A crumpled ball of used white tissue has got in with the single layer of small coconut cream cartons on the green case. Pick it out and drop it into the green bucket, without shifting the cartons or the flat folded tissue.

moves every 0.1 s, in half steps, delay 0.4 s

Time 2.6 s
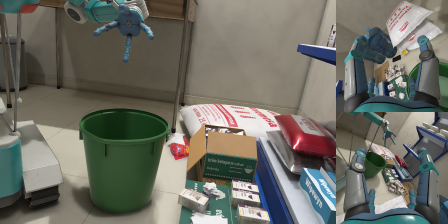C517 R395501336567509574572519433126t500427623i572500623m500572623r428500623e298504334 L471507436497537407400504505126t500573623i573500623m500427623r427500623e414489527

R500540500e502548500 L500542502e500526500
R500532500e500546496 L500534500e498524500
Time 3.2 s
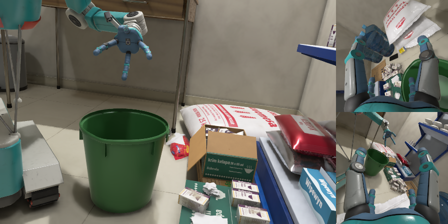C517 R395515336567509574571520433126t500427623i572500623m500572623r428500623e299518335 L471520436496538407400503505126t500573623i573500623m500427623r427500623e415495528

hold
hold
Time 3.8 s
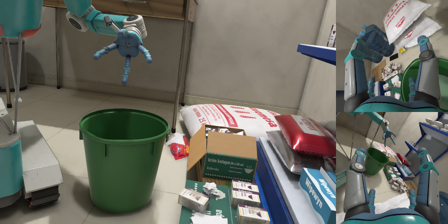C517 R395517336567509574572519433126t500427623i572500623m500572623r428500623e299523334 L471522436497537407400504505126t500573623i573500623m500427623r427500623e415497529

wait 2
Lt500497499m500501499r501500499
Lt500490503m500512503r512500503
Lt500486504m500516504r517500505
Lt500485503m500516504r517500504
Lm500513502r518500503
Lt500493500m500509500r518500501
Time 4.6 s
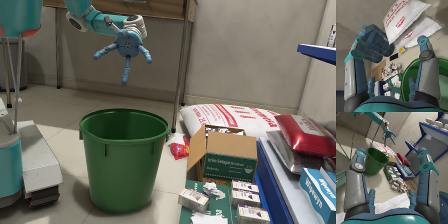C517 R395517336567509574572519433126t500427623i572500623m500572623r428500623e299523334 L471522436497537407400504505126t500572623i573500623m500428623r428500623e415497529

Lt500493499m500506499r518500500
Lt500492499m500506499r517500499
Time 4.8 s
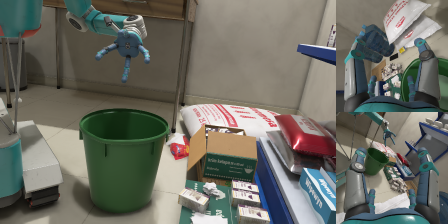C517 R395517336567509574572519433126t500427623i572500623m500572623r428500623e299523334 L471522436497537407400504505114t500564625i573500623m500436625r436500625e415497529

Lt500492499m500506499r517500498
Lt500491498m500506499r517500497
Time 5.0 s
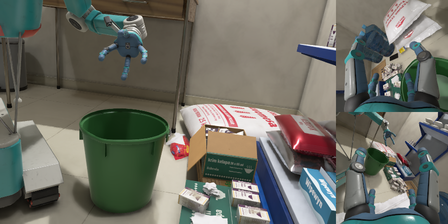C517 R395517336567509574572519433126t500427623i572500623m500572623r428500623e299523334 L471522436497537407400504505097t500555627i573500623m500445627r447500628e415497529

Lt500492497m500506498r517500495
Lt500495498m500505498r516500494
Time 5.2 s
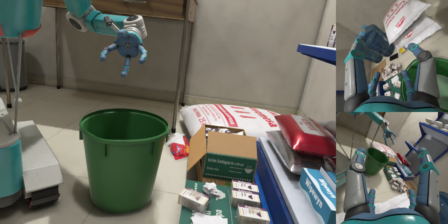C517 R395517336567509574572519433126t500427623i572500623m500572623r428500623e299523334 L471522436497537407400504505088t500551626i573500623m500450627r458500628e415497529

Lm500505498r515500493
Lr515500493
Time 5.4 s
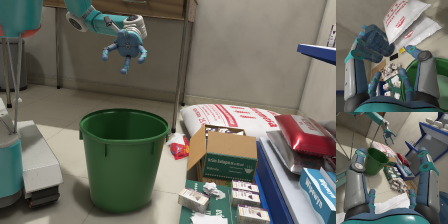C517 R395517336567509574572519433126t500427623i572500623m500572623r428500623e299523334 L471522436497537407400504505079t500546626i573500623m500453626r467500627e415497529

L500496502r514500491
Lr513500491
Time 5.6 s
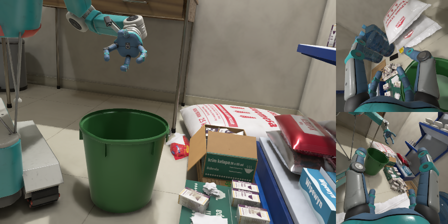C517 R395517336567509574572519433126t500427623i572500623m500572623r428500623e299523334 L471522436497537407400504505070t500540624i573500623m500457625r478500625e415497529

Lr513500490
Lr512500489
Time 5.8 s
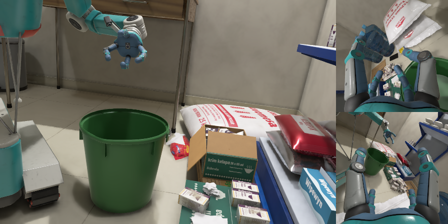C517 R395517336567509574572519433126t500427623i572500623m500572623r428500623e299523334 L471522436497537407400504505065t500538623i573500623m500460624r487500621e415497529

Lr511500489
Lr510500488
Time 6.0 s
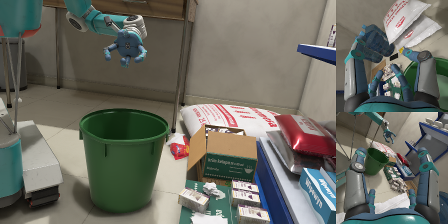C517 R395517336567509574572519433126t500427623i572500623m500572623r428500623e299523334 L471522436497537407400504505064t500539623i573500623m500461623r496500616e415497529

L506496500500498500500r508500489
L520494500502496500500r505500490
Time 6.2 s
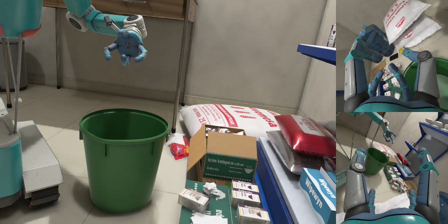C517 R395517336567509574572519433126t500427623i572500623m500572623r428500623e299523334 L471522436497537407400504505064t500539623i573500623m500462623r503500611e415497529

L538496500506494502500r503500492
L554502500510490504500r501500494
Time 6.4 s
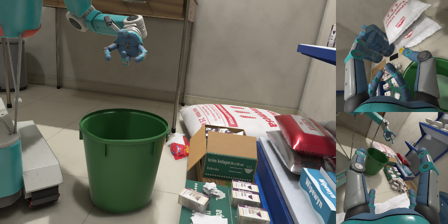C517 R395517336567509574572519433126t500427623i572500623m500572623r428500623e299523334 L471522436497537407400504505064t500539623i573500623m500462623r510500604e415497529

L570512503514486504500r500500494
L582526505516484506500r500500494
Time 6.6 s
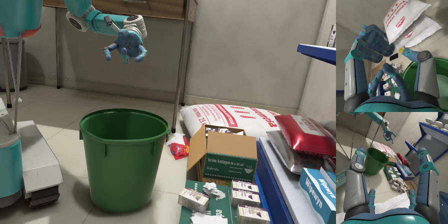C517 R395517336567509574572519433126t500427623i572500623m500572623r428500623e299523334 L472522436497537407400504505064t500539623i573500623m500462623r516500597e415497529

L586540505518482506500r500500494
L582550505520480506500r500500495
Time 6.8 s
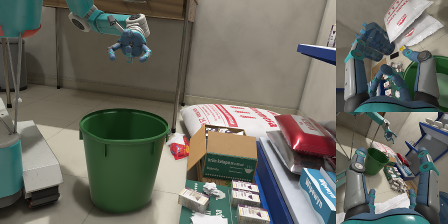C517 R395517336567509574572519433126t500427623i572500623m500572623r428500623e299523334 L476522436499539408400503503063t500538623i573500623m500462623r518500592e419497529

L576556505522480506500r499500495
L574562505522478506500
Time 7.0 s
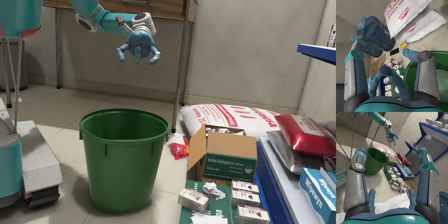C517 R395517336567509574572519433126t500427623i572500623m500572623r428500623e299523334 L483523436503543410400501498063t500538623i573500623m500462623r518500588e426497530

L570566503522478506500
L566568501520478508500
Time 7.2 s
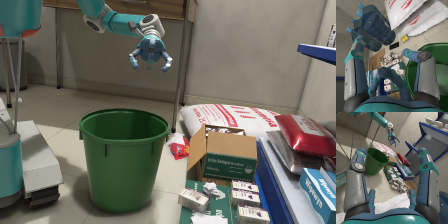C517 R395517336567509574572519433126t500427623i572500623m500572623r428500623e299523334 L493528437507549413400499491063t500538623i573500623m500462623r518500584e433497529

L564572501522478508500
L560574499522478506500
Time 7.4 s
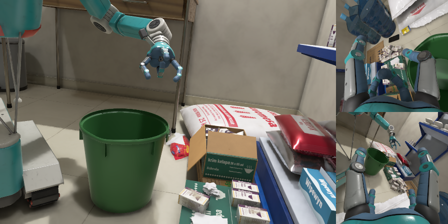C517 R395517336567509574572519433126t500427623i572500623m500572623r428500623e299523334 L502534437512556418401497484063t500538623i573500623m500462623r518500581e440497528

L556576494522480506500
L554578492520480506500
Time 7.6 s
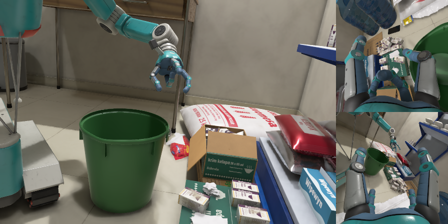C517 R395517336567509574572519433126t500427623i572500623m500572623r428500623e299523334 L510542438517563424403497475063t500538623i573500623m500462623r517500579e447498525

L550580490520480506500
L546582486520480506500
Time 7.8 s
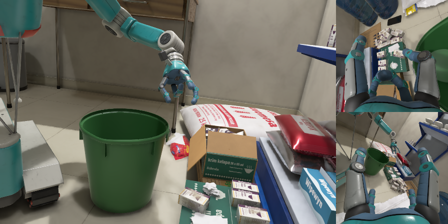C517 R395517336567509574572519433126t500427623i572500623m500572623r428500623e299523334 L517550438521569431406496467063t500538623i573500623m500462623r517500579e453499522

L540578484518482506500
L532572482516486506500
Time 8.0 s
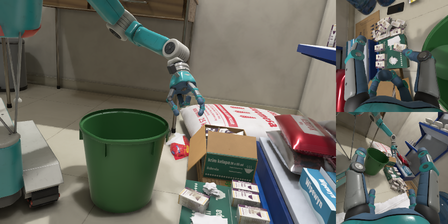C517 R395517336567509574572519433126t500427623i572500623m500572623r428500623e299523334 L523559437524575438409496459063t500538623i573500623m500462623r517500579e458502517

L526562484512490504500
L518548486508494500500
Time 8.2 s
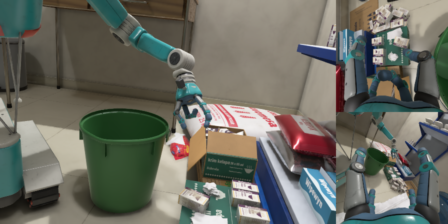C517 R395517336567509574572519433126t500427623i572500623m500572623r428500623e299523334 L529568436527580446412497452063t500538623i573500623m500462623r517500579e462506511

L512534488504496500500
L506522492
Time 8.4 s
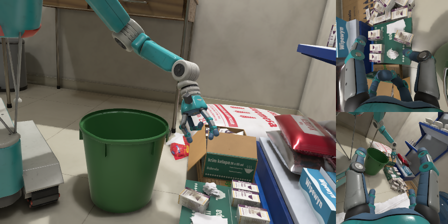C517 R395517336567509574572519433126t500427623i572500623m500572623r428500623e299523334 L534577435528584453416498446063t500538623i573500623m500462623r517500579e465511503

L504510496
L502504498
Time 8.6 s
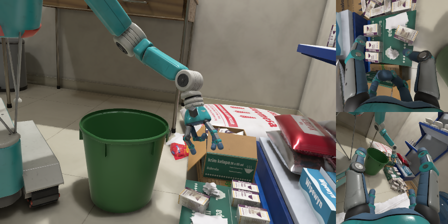C517 R395517336567509574572519433126t500427623i572500623m500572623r428500623e299523334 L537584433528587459418499443063t500538623i573500623m500462623r517500579e468514497

hold
hold
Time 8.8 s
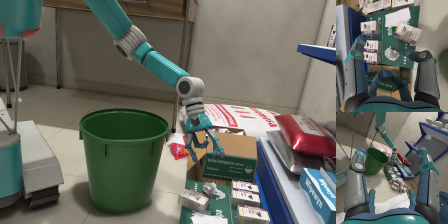C517 R395517336567509574572519433126t500427623i572500623m500572623r428500623e299523334 L538589432529587461419500441063t500538623i573500623m500462623r517500579e469516493

hold
hold
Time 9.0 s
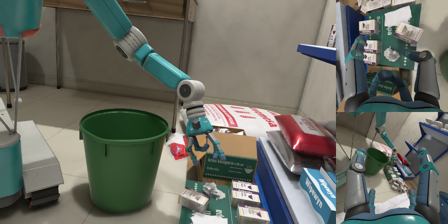C517 R395517336567509574572519433126t500427623i572500623m500572623r428500623e299523334 L539591432529587461419500441063t500538623i573500623m500462623r517500579e469516491

L504508500
L510520498500498500500
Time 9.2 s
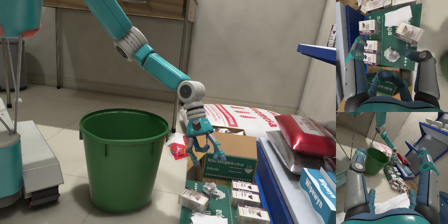C517 R395517336567509574572519433126t500427623i572500623m500572623r428500623e299523334 L539591431529587461419500441063t500538623i573500623m500462623r517500579e469516491

L516532496500496500500
L520538496500494500500
L520546496500494500500
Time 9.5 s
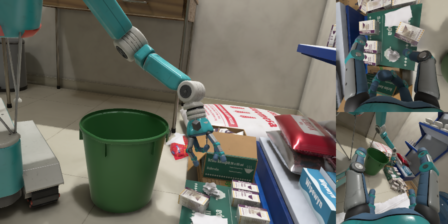C517 R395517336567509574572519433126t500427623i572500623m500572623r428500623e299523334 L539591431529587461419500441063t500538623i573500623m500462623r517500579e469516491

L518548494500494498500
L516544494
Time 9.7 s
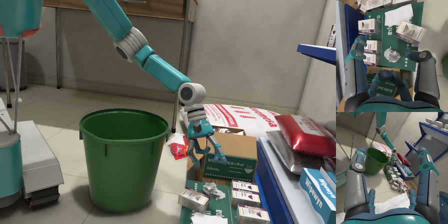C517 R395517336567509574572519433126t500427623i572500623m500572623r428500623e299523334 L540593431529587461420500441063t500538623i573500623m500462623r517500579e470517489

L514538496500496500500
L510530496502498500500
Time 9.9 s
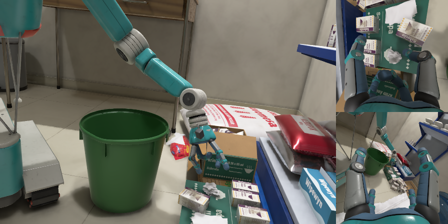C517 R395517336567509574572519433126t500427623i572500623m500572623r428500623e299523334 L542598431529587461421500439063t500538623i573500623m500462623r517500579e471518484

L506522496
L502514498
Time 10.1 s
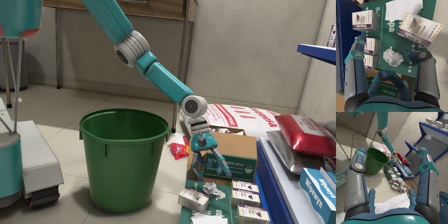C517 R395517336567509574572519433126t500427623i572500623m500572623r428500623e299523334 L544604430531587462422500437063t500538623i573500623m500462623r517500579e472520478

L500510498
hold
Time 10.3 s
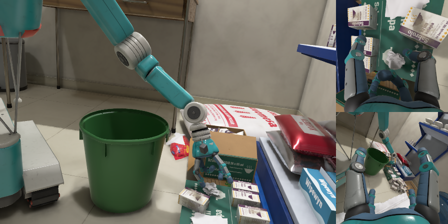C517 R395517336567509574572519433126t500427623i572500623m500572623r428500623e299523334 L546608430531587462423500436063t500538623i573500623m500462623r517500579e474520471

hold
hold
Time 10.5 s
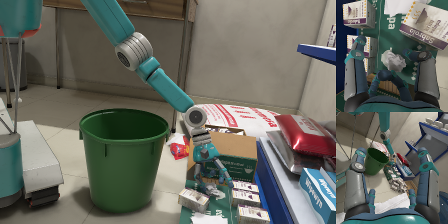C517 R395517336567509574572519433126t500427623i572500623m500572623r428500623e299523334 L546611429531587463423500436063t500538623i573500623m500462623r517500579e475520467

hold
Lt500491500m500509500
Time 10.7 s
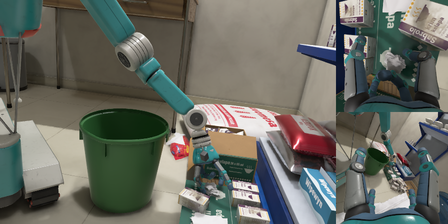C517 R395517336567509574572519433126t500427623i572500623m500572623r428500623e299523334 L546613429531587463423500436063t500538623i573500623m500462623r517500579e476520464

Lt500484501m500508502
Lt500484500m500508501
Lt500488499m500509500
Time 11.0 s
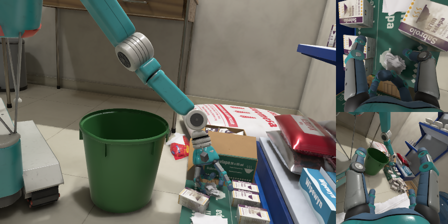C517 R395517336567509574572519433126t500427623i572500623m500572623r428500623e299523334 L546613429531587463423500436063t500538623i573500623m500462623r517500579e476520463

Lm500511499
Lt500497500m500511499
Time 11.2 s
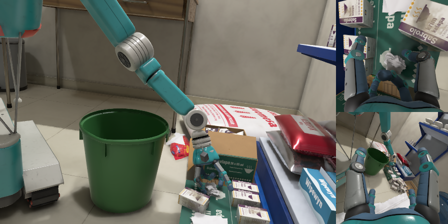C517 R395517336567509574572519433126t500427623i572500623m500572623r428500623e299523334 L546613429531587463423500436055t500534623i573500623m500465623r517500579e476520463

hold
hold
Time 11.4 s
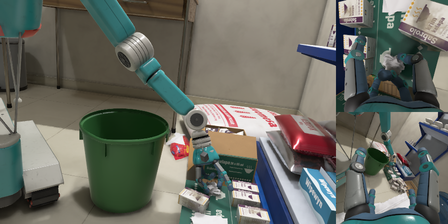C517 R395517336567509574572519433126t500427623i572500623m500572623r428500623e299523334 L546613429531587463423500436040t500523624i573500623m500470624r517500579e476520463

hold
hold
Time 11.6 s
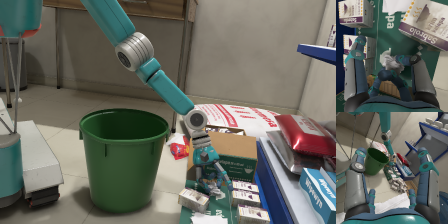C517 R395517336567509574572519433126t500427623i572500623m500572623r428500623e299523334 L546613429531587463423500436032t500520623i573500623m500475624r517500579e476520463

hold
hold
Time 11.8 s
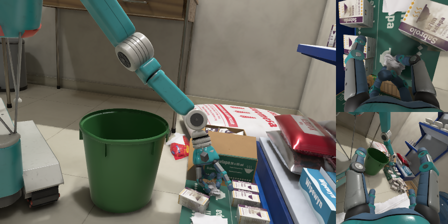C517 R395517336567509574572519433126t500427623i572500623m500572623r428500623e299523334 L546613429531587463423500436029t500520624i573500623m500478624r517500579e476520463

hold
L500490500
L500482500
L500470502
L498458500
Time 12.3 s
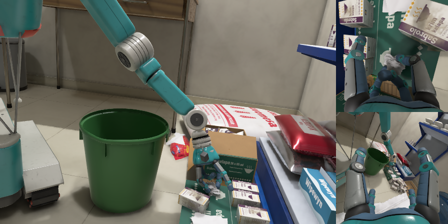C517 R395517336567509574572519433126t500427623i572500623m500572623r428500623e299523334 L546613429531587463423500436029t500521624i573500623m500478624r517500579e476520463

L494442502498500500500
L492430502e493484574
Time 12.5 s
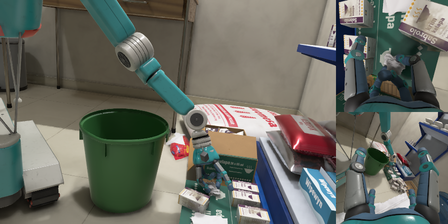C517 R395517336567509574572519433126t500427623i572500623m500572623r428500623e299523334 L546612429531587463423500436029t500521624i573500623m500478624r517500579e475520464

L486422504
L482418504
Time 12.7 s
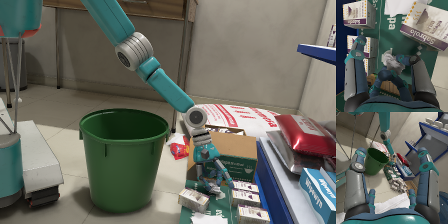C517 R395517336567509574572519433126t500427623i572500623m500572623r428500623e299523334 L546610429531588463423501436029t500521624i573500623m500478624r517500579e475520468

L482426506
L482440504
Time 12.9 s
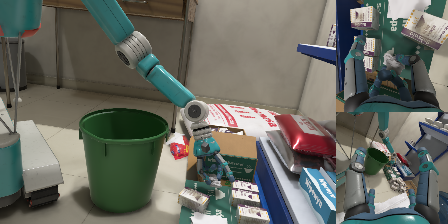C517 R395517336567509574572519433126t500427623i572500623m500572623r428500623e299523334 L546604429531587463423500436029t500521624i573500623m500478624r517500579e473519475

L484460504
L490474504
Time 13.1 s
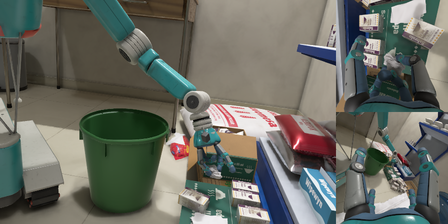C517 R395517336567509574572519433126t500427623i572500623m500572623r428500623e299524334 L545596430531587463423501436029t500521624i573500623m500478624r517500579e473517484

L494486502
hold
